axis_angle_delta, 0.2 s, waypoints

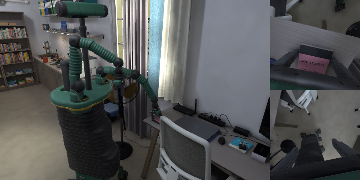R 359 -128 1206, 0 0 -100, 0 -100 0, 110. L 576 345 767, 11 17 -98, -84 54 0, 106. Base. Camera 803 -1251 1740, -26 89 -37, 96 28 0

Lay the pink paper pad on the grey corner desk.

right position: 0.0 0.0 0.0
left position: 0.0 0.0 0.0; gripper: 11.0
